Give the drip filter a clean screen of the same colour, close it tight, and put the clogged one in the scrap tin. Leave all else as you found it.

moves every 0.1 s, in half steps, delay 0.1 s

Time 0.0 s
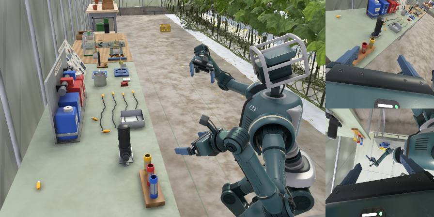C525 R555629616498545411591538517110e600661688 L525638473443545568572489568110e596677435

hold
R500496500 L500496500
R500488500e500488500 L500488500e500488500
R500476500e500476500 L500476500e500476500
R500466500e500466500 L500466500e500466500
R500456500e497458500 L500458500e499458498
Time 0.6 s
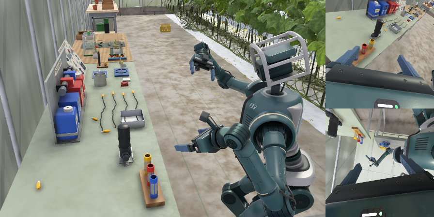C525 R555625616498545411591538517110e600658688 L525634473443545568572489568110e596674435

R500454500e496458498 L500454500e499454498
R500456500e497458500 L500454500e499456498
R500462500e500462500 L500462500e500462500
R500462500e500462500 L500464500e500464500
R500464500e500464500 L500464500e500464500
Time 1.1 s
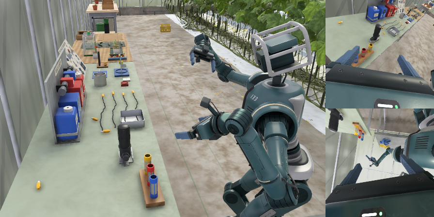C525 R555613616498545411591538517110e599647687 L525622473443545568572489568110e596663434

R500466500e500466500 L500464500e500464500
R500466500e500466500 L500464500e500464500
R500466500e501464502 L500466500e500466500
R500468500e501468502 L500470500e501468502
R500462500e500462500 L500462500e500462500
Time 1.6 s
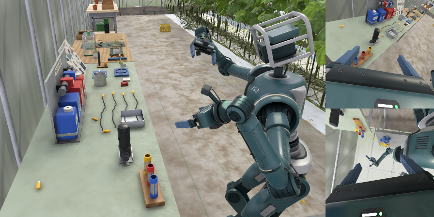C525 R555604616498545411591538517110e599637687 L525612473443545568572489568110e596653434

R500462500e500462500 L500462500e500462500
R500464500e500464500 L500464500e500464500
R500464500e500464500 L500464500e500464500
R500464500e500464500 L500464500e500464500
R500466500e500464500 L500466500e500466500
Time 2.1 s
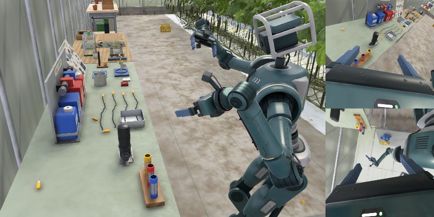C525 R555593616498545411591538517110e599627687 L525602473443545568572489568110e596643434

R500468500e501468502 L500468500e500468500
R500470500e500468500 L500470500e500468500
R500472500e503470500 L500472500e501470502
R500478500e507472502 L500478500e502476503
hold
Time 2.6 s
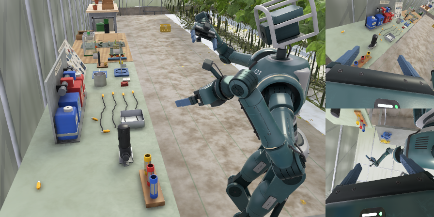C525 R555585615498545411591538517110e599618687 L525594473443545568572489568110e596634434

R500498500 L500498500
hold
hold
hold
hold
B503500506
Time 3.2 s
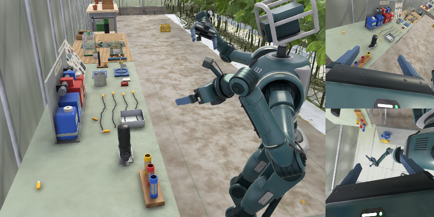C525 R555584615498545411591538517110e600616688 L525593473443545568572489568110e596632435

B508501518
B515502532
B521502545
B526503557
B530504565
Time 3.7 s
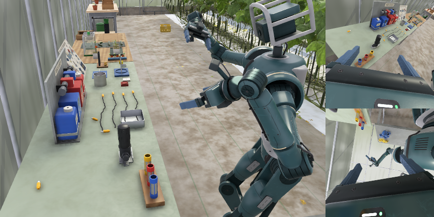C525 R545584609506545411589538525110e583616685 L527593464437545563566489574110e602632432

B533504570
B534504572
B533505571
L500500500 B530505566
B527504560
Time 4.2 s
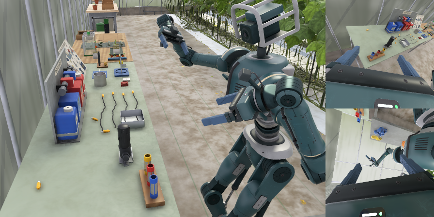C525 R517584583529545416580538547110e535616667 L538593439422545544544489589110e618632428

B522502549
B517501537
B511501524
hold
hold
